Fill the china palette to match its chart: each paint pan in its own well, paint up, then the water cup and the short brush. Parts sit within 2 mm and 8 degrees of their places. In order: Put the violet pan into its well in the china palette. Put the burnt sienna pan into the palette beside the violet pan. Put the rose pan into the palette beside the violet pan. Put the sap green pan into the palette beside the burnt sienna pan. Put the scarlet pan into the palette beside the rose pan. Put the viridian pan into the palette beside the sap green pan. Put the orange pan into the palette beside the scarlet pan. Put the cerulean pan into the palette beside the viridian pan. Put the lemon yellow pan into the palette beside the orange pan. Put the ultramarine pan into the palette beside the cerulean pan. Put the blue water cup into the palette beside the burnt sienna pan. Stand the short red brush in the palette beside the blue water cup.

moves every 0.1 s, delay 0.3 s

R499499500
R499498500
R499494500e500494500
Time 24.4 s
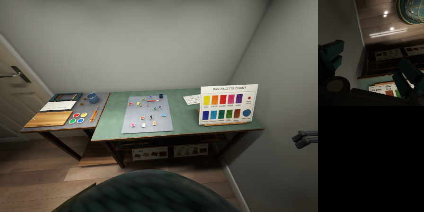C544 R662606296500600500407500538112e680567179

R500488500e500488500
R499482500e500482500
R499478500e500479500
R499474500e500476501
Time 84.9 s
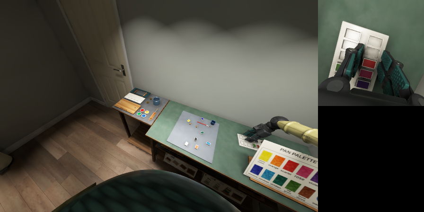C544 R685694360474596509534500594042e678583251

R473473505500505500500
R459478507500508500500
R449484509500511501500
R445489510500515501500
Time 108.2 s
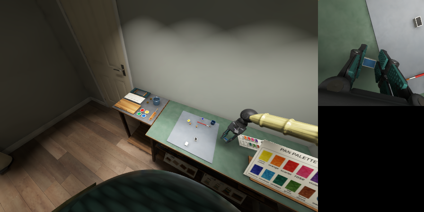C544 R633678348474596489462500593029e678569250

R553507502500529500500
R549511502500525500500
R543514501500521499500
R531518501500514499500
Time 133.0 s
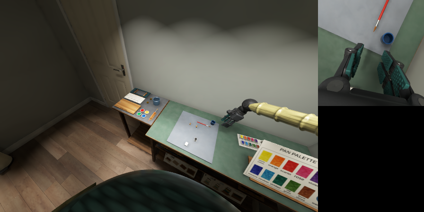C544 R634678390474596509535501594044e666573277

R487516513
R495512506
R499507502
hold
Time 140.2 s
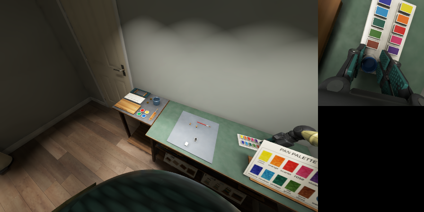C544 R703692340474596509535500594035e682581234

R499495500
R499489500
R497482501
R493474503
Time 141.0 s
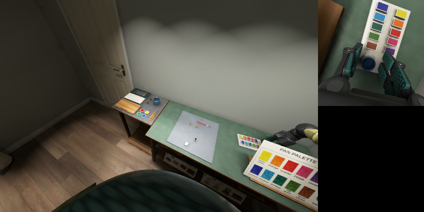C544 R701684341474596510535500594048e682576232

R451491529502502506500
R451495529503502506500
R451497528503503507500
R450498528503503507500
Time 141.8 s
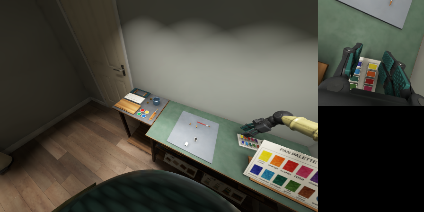C544 R662675364461590517541500591048e679575245

R451500528504503507500
R452502528504503507500
R451504529504503507500
R452506529503503506500
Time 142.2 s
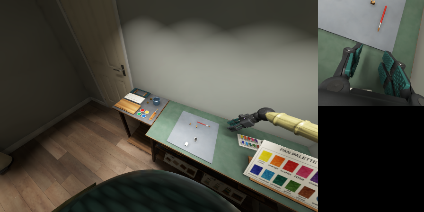C544 R641675377453585523544500590048e677578255

R454511526503502505500
R458515524503502504500
R468520518502501503500
R479522512
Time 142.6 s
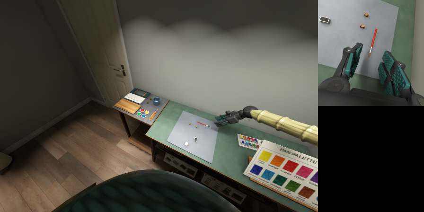C544 R620677389446579528547501588048e672584266

R489520507
R495514503501501500500
R499508500
hold
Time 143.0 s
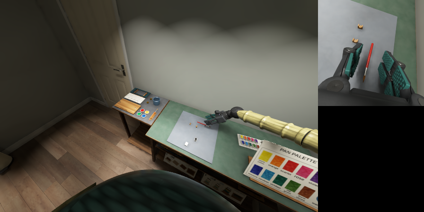C544 R608686396444577530548501588048e667591274

hold
R500500500
hold
R501500500
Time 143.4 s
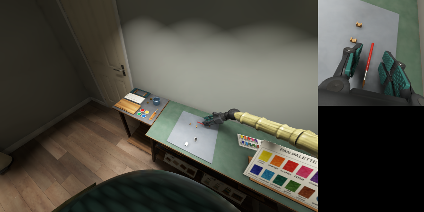C544 R608689396444577531549500587048e667592274

R501500500
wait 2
R499501500500500500472
R499503500
R500504500
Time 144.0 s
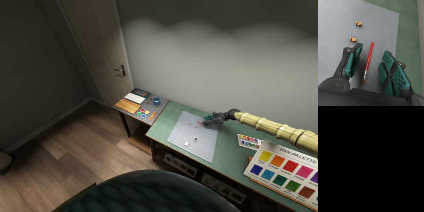C544 R608689397444577531549500587048e667592274

R500505500500499500500
R499505500
R499505500
R500505500
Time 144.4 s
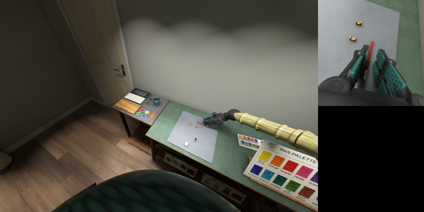C544 R608691397443576531548500588020e666593274

R500505500
R499505500
R499504500
R499503500
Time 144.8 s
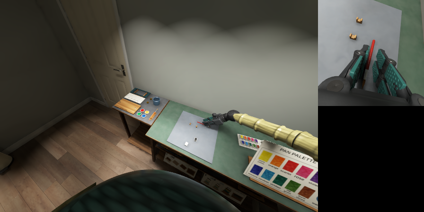C544 R608693397443576531548500588020e666595274

R499502500
hold
R500501500
R500501500
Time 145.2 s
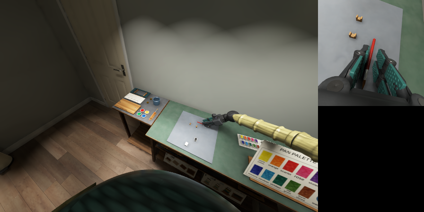C544 R608695397443576531548500588020e666596275

R499501500
R499501500
hold
R499500500
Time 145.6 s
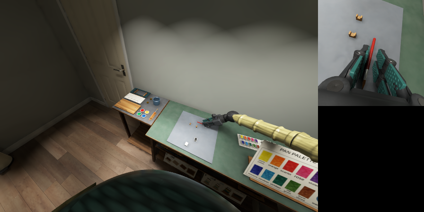C544 R608695397444577531548500588020e666596275

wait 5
R500500500500500500480
hold
hold
R499499500
hold
R499496500
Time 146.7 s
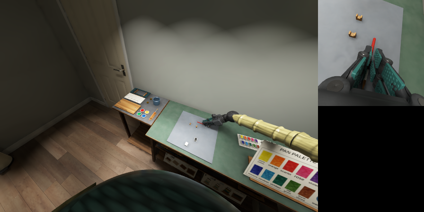C544 R608695397444577531548500588007e665596275

R500490500
R501479499
R503468498499500499500
R512462494498499496500
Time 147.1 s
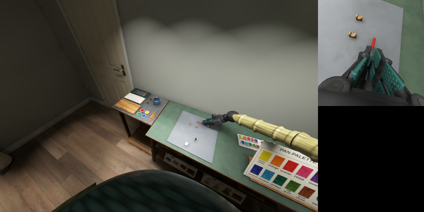C544 R608694397444576531548500588007e666595274

R523462489496498493500
R533468484494497489500
R542476481491496484500
R546484479489495480500
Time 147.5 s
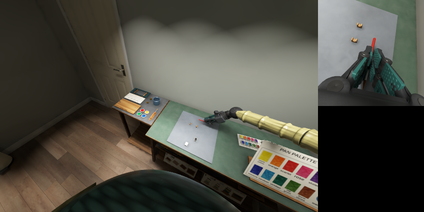C544 R612681395446579529548500588007e669584271

R548490478488494477500
R549494478488494475500
R550497478489495474500
R551498477489495473500
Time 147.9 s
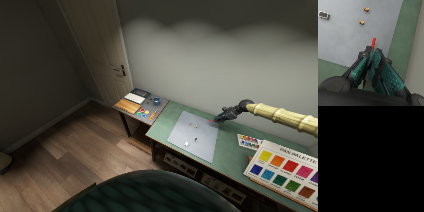C544 R630671386466593516543500591007e670568269

R551499477489494473500
R551500478490494473500
R551500478491495473500
R550500477491495473500
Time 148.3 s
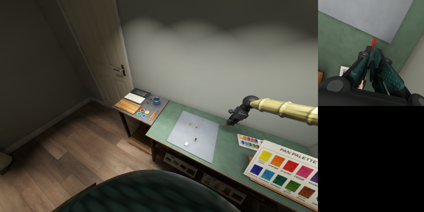C544 R652670376502600500535500594007e668556272

R550500477492494473500
R551501477492494473500
R549501478493495474500
R547503479495496477500
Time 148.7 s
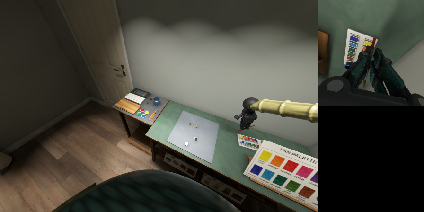C544 R674670367540591489527500596007e664548276

R542504482496496482500
R534507485497497488500
R526509488499499493500
R516509492500500496500
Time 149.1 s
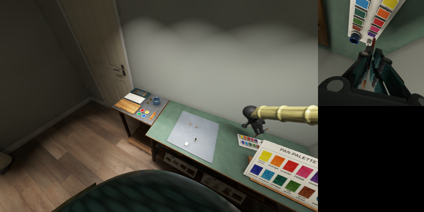C544 R694671357568572486520500598007e662547279

R507508496
R502505499
hold
hold
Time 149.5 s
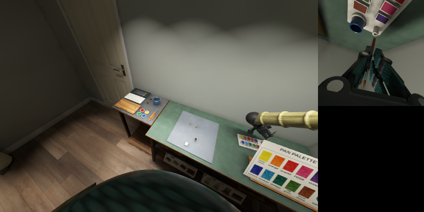C544 R704675353575565486519500598007e662550279

hold
hold
hold
R499499500
hold
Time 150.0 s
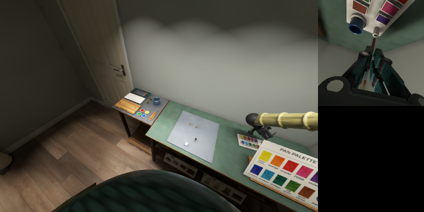C544 R704676353575564486519500598007e662550279

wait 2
R499501500
R500502500
R500503500
R500503500
R500503500
R499503500
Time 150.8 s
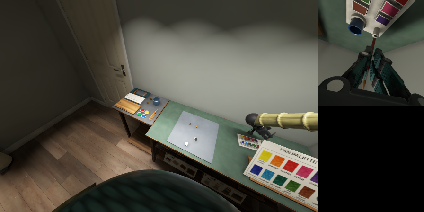C544 R705676353575564486519500598007e662551280

R499503500
R499502500
R499502499
R499503499
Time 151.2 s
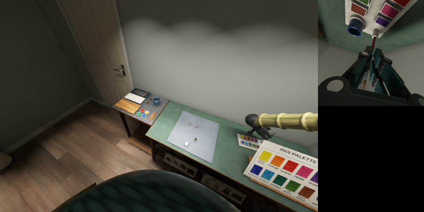C544 R705678353575564486519500598007e662552280

R500505500
R500505500
R499505500
R499504500
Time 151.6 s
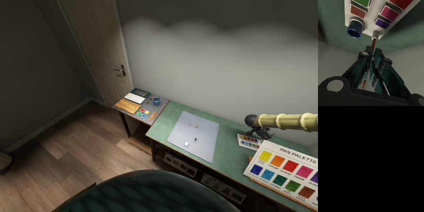C544 R705679353575564486519500598007e662553281

R499504500
R499505500
R499505500
R499504500
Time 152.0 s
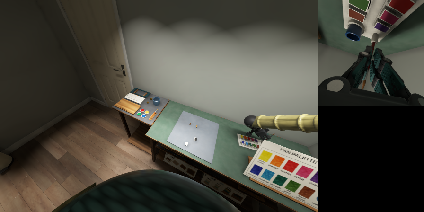C544 R705682353575564486519500598007e662554282

R499502500
hold
R500500500
hold
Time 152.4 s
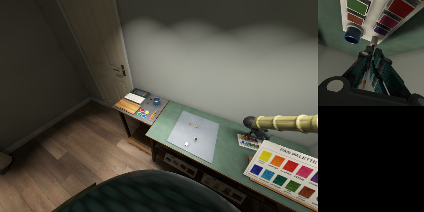C544 R705684353575564486519500598007e661556282

hold
R499499500500500500540
R499499500500500500540
R499499500500500500540
R499499500500500500540
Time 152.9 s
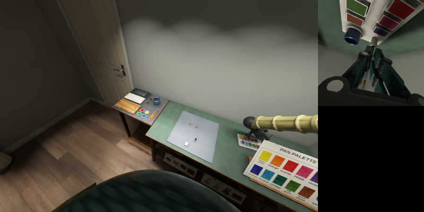C544 R705684353575564486519500598010e662556282

R500499500500500500540
R500499500500500500540
R499500500500500500525
hold
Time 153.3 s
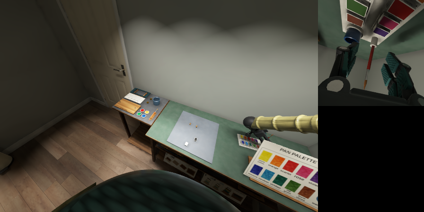C544 R705684353575565486519500598088e662556282

hold
R498497501
R495494501
R488489502
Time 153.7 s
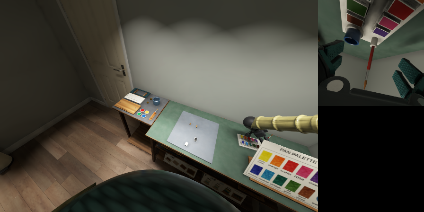C544 R705684353575565486519500598112e662556282

R482484503
R477476504
R475468505e498479496
R475463504
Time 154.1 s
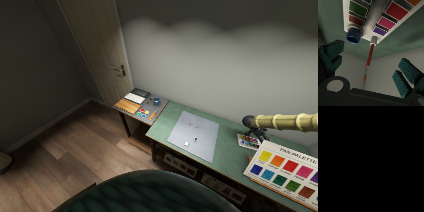C544 R700680354575565486519500598112e661552282

R478462503
R481466503
R485472503499500500500
R489481502
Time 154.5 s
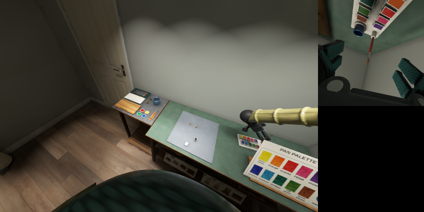C544 R690665356575565486518500598112e660542280

R493489501
R497494501
hold
hold
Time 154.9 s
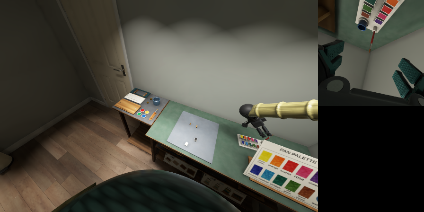C544 R685657357575565486518500598112e659536279

hold
hold
hold
hold
